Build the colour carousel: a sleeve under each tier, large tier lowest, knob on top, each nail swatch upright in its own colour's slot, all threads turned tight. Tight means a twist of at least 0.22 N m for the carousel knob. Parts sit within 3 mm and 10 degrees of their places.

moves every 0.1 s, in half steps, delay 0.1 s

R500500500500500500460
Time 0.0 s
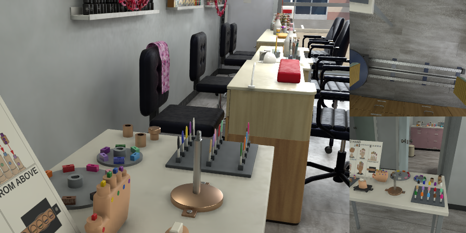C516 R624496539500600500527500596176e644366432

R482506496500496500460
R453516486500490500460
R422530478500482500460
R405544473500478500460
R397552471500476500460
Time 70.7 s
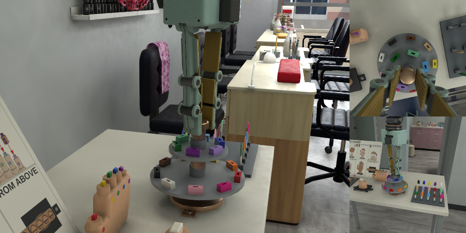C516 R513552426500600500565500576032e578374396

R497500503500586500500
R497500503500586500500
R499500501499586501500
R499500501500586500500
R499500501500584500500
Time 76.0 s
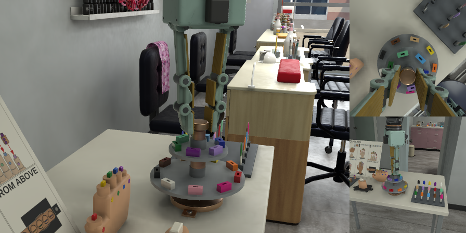C516 R513552426500600500596500529032e578374396

R500500500500586500500
R500500500500586500500
R500500500500586500500
R497500500500584500500
R497500500500584500500
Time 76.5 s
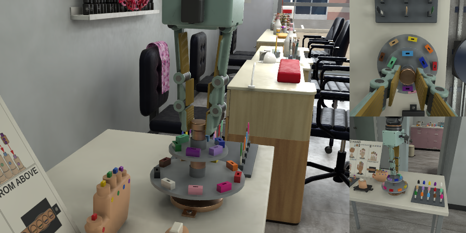C516 R513552426500600500589500454032e578374396

R497500500499586501500
R499500501499586501500
R499500501499586501500
R497500500500586500500
R497500500500586500500
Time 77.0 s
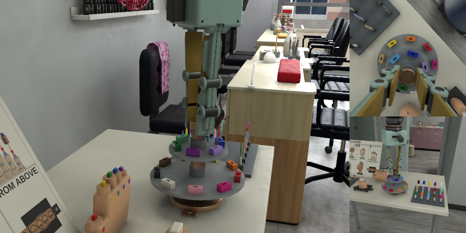C516 R513552426500600500532500405032e578374396

R497500500500586500500
R499500501499568501500
R501500501499536501500
hold
R500500500
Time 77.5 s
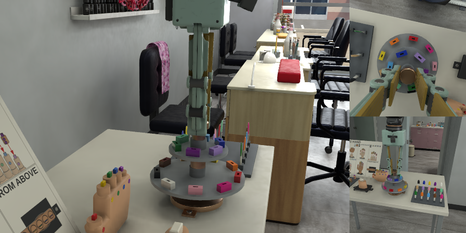C516 R513552426499600499480499402032e578374396

R500500500501502499500
hold
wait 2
R500500500501502499512
hold
hold
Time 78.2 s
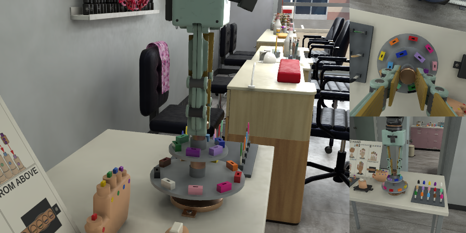C516 R513552426500600499479499402032e578374396

R500500500501500501500
hold
hold
R500482500500498500500
R501452501500492500500
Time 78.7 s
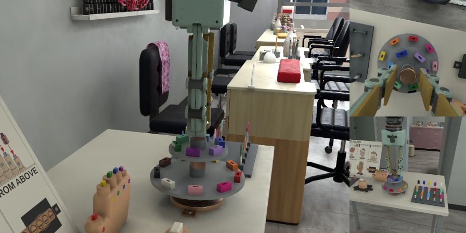C516 R512552426500600500479500402044e578374396

R503422508500478500469
R505406521500462500500
R510420545500452500500
R519452576499448499500
R524496600500446497500
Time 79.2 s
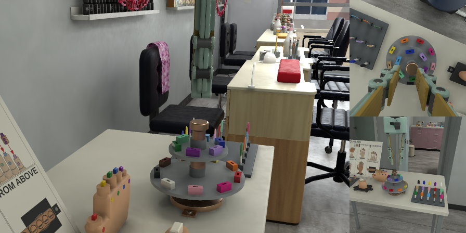C516 R514534430499600500503501400028e590367393

R525526607500446497500
R528540604501448499500
R527544605503448500500
R528544607503448500500
R527542605503448500500
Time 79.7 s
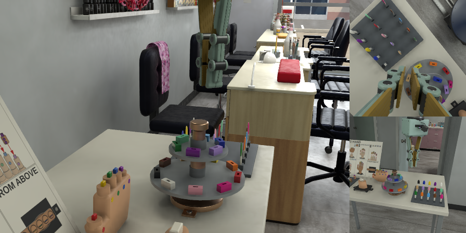C516 R520539456500600498548499413013e589372408

R527546605506448500500
R527544605506448500500
R526552597506448500500
R522570587504448501500
R516580562504452501500
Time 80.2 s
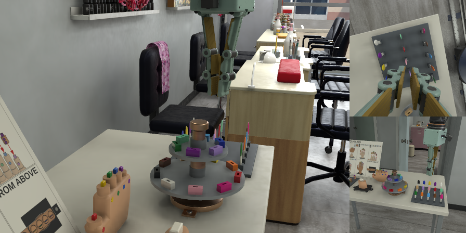C516 R527550482500600498583499444013e587381426

R509578537506460500500
R505560515506470500500
R503538506506482500500
R503520503504492501500
hold
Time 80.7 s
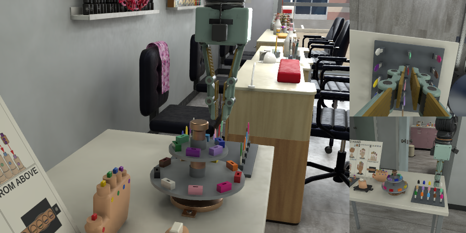C516 R529566491500600499596500473013e582390438

hold
R500500500500500500500
hold
hold
R499522501
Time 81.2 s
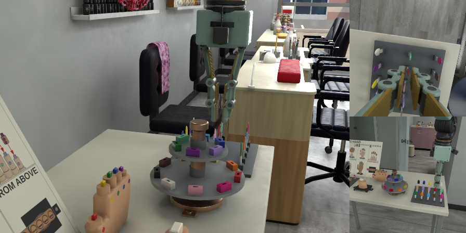C516 R529567491500600500597500474013e581391438

R499542504
R499540504
R500518500
hold
R500502500500500500487
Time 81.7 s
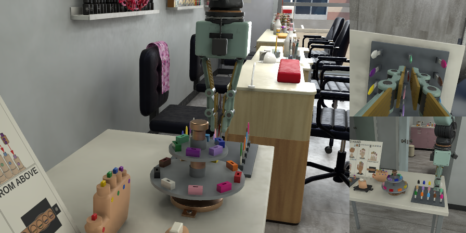C516 R529573491500600500596500474013e579394441

hold
hold
hold
hold
hold
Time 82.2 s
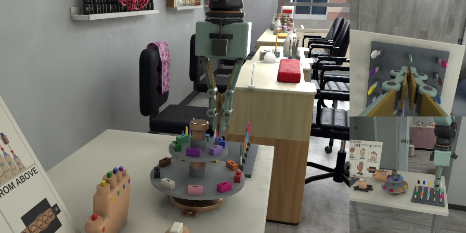C516 R529573491500600500596500474003e579394441

R500494500
R500468500
R498436496
R500410480
R502404460
R504420432
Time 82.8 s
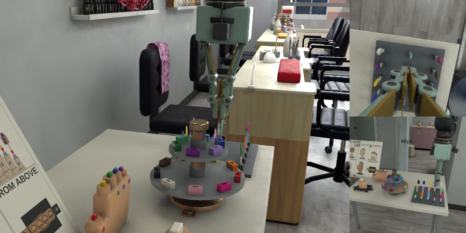C516 R529562490499600500596501474003e583388435

R504440409
R500468392
R502484385
R503500384
R503506384
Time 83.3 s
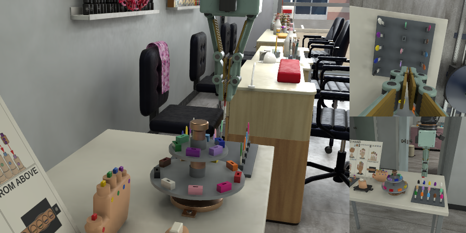C516 R530549467499600502596501474003e589375416

R503510384
R504512382496500499500
R504512382
R504512388
R503522407
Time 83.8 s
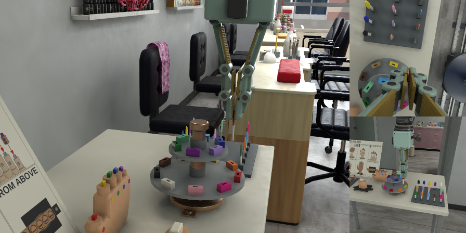C516 R530551437500600502596501474003e589370401

R503530431
R501528462
R501520484
R501510499
hold
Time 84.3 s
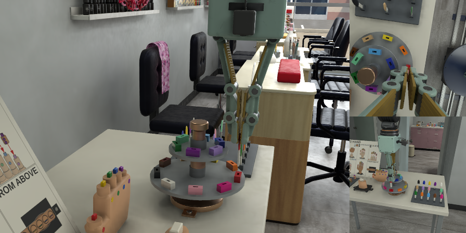C516 R531556422500600501597500474003e585370395

R500502500
hold
hold
hold
R500506500
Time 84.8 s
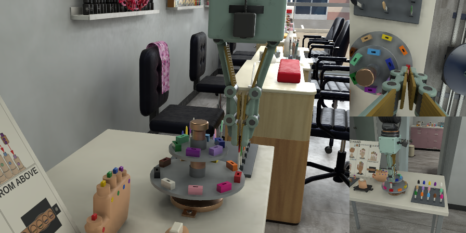C516 R531557422500600500596500474003e584371396

R500512500
R499518501
R499518501
R499518499
R501518499
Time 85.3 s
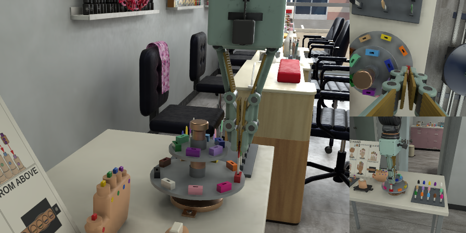C516 R531560422500600500596500474003e582372397

R500512500
R500506500
hold
hold
R500500500500500500510
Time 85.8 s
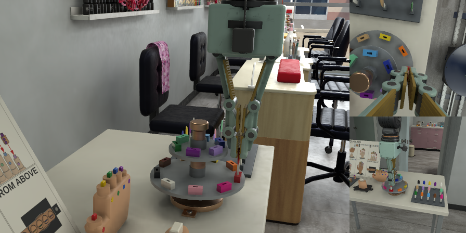C516 R531563422500600500596500474003e580374398

R500500500500500500507
hold
hold
R500494500
R500466500
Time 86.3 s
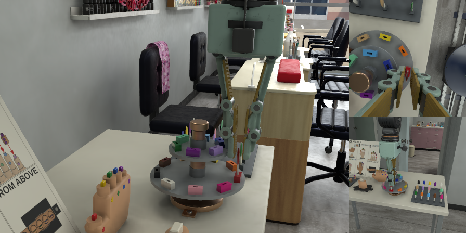C516 R531563422500600500596500474013e580374398

R502436507
R509422531
R514432560
R520470589
R525508604
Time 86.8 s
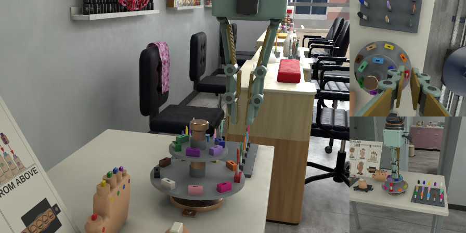C516 R533548430499600500597501474013e592367396

R525534615
R528536615
R528534615
R527534614
R528534613
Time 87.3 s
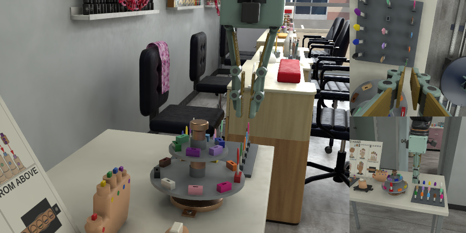C516 R539555459500600498597500474013e592373414

R528534613
R528534615
R528534613
R525530598
R519526576
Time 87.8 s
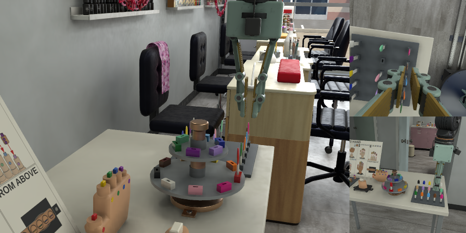C516 R546563487500600498597500474013e592382434

R511520546
R506518522
R502510507
R501504501
hold
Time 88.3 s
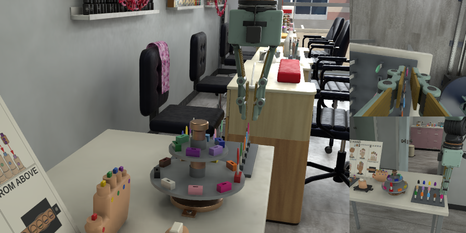C516 R548567495500600499596500474013e592387442

hold
R500522500
R500542500
R500540500
R500518500
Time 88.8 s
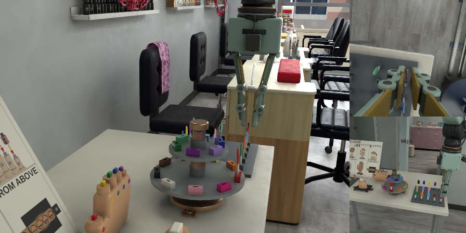C516 R548573496500600500596500474013e590389443

hold
R500500500500500500487
hold
hold
hold
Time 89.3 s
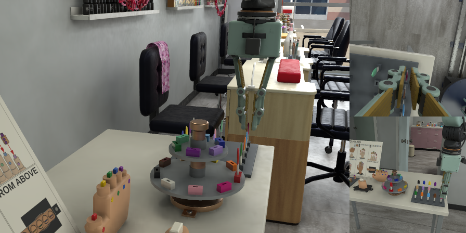C516 R548573496500600500596500474005e589390445

hold
hold
R500496500
R500468500
R500434497500504500500
R497404483500512500500
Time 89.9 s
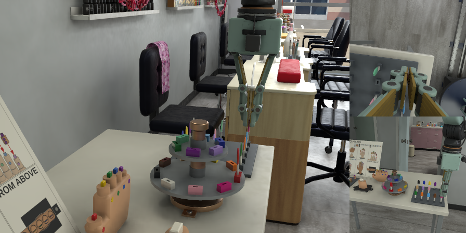C516 R548569496500600500596500474003e590389443

R491400463500518500500
R480422431499520499500
R472452404499522499500
R466476388497522497500
R468480383496522499500
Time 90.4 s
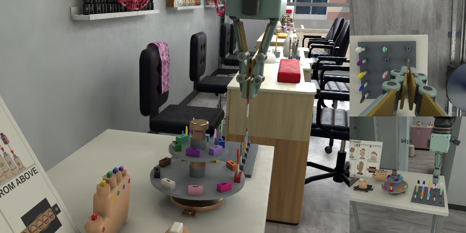C516 R544550480500600502590501457003e597376426

R466480385496522502500
R466482385496522502500
R468482383494522500500
R466482382494522500500
R466482382494520500500
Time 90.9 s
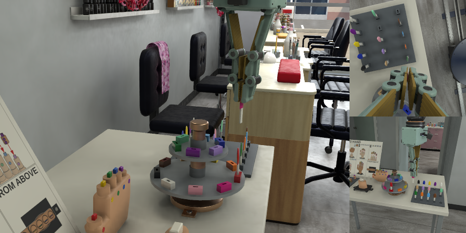C516 R536545451500600502580501440003e595369407

R466482382494520500500
R468484383496522502500
R468488386494522503500
R471520395493522502500
R475552413493522502500
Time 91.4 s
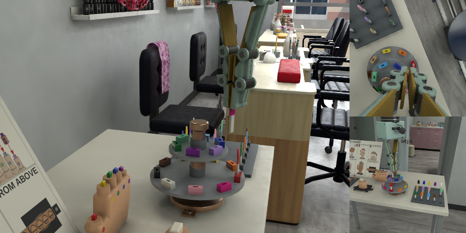C516 R527541421500600503567502426003e594364390

R483574445494518500500
R492570473496514502500
R497552492
R500530497497506503500
R501512499
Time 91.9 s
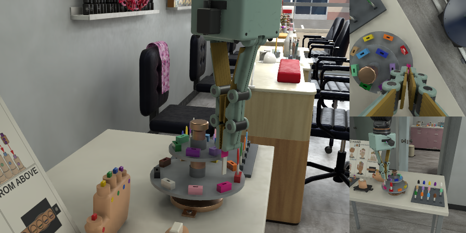C516 R524556411501600500558500418003e582370389

R500504500
hold
hold
R501508499
R503514500
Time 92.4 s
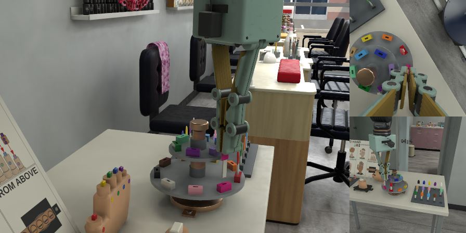C516 R524557411500600500557500418003e581371389

R500518500
R500516500
R500518500
R500520500
R500514500
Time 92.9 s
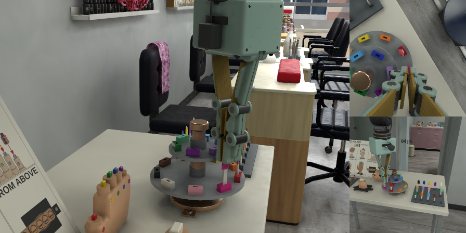C516 R525561411500600500557500418003e578373391

hold
hold
hold
R500500500500500500510
R500500500500500500507
hold
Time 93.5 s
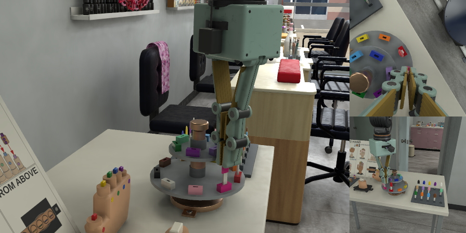C516 R525563411500600500557500418003e576374391

hold
R500494500500498500500
R500466500500494500500
R500434506500490500500
R508414524500482500500
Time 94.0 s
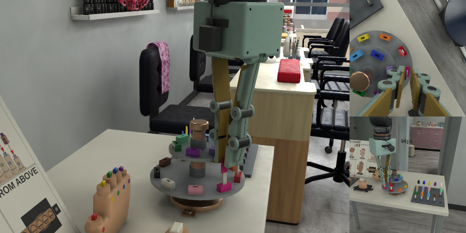C516 R524560411500600500558500419013e578373390

R514418546499474499500
R522460576499470499500
R528506598500468497500
R531542610500468497500
R532546608501468499500
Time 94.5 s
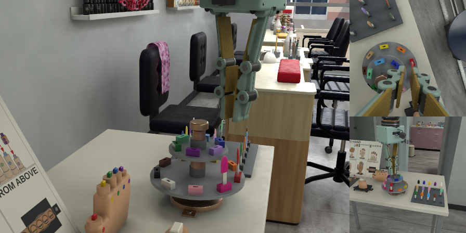C516 R528547425499600499575500434013e591367394

R534548607503468500500
R532548608504468498500
R532548608506468500500
R531546604506470500500
R528542590506474500500
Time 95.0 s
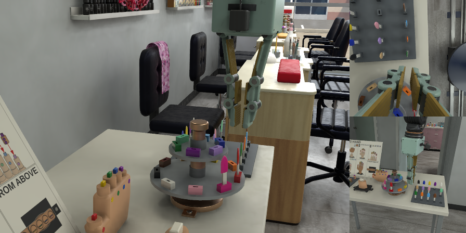C516 R536558453499600498591500458013e588375415

R523536572504478498500
R515526545504486498500
R508520521506492500500
R503510506
hold
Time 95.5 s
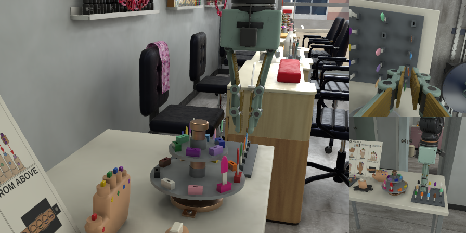C516 R541566468499600498596500473013e586381427

hold
R500502500501500499500
R500502500
hold
R500504500
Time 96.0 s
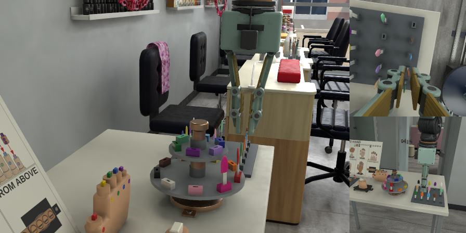C516 R541567468500600500597500474013e586381426

R500522500
R500540500
R500536500
R500516500500500500487
hold
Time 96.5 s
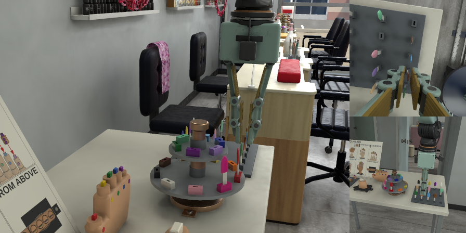C516 R541573468500600500597500474013e583385429

hold
hold
hold
hold
R500496500
R499468499500498500500
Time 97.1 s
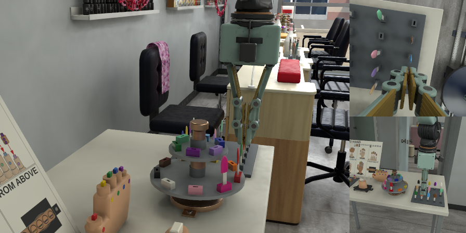C516 R541573468500600500597500474003e582385430

R498436496500492500500
R494408483500476500500
R488406466500460500500
R477430434499450499500
R468460409499448499500
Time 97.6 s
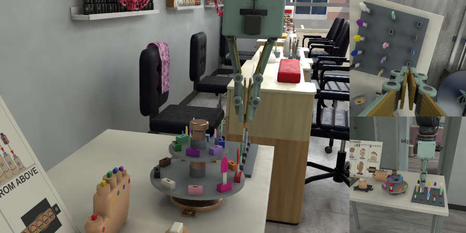C516 R540557465499600501599501489003e591375419

R461494393499450499500
R464510393497450497500
R468518409496456499500
R474520428496466502500
R486518456494480503500
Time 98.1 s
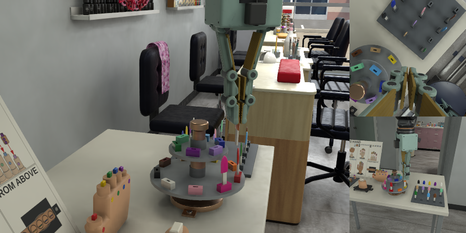C516 R531554441501600502595498532003e587372404

R494516480496490502500
R498510496496496502500
hold
hold
hold
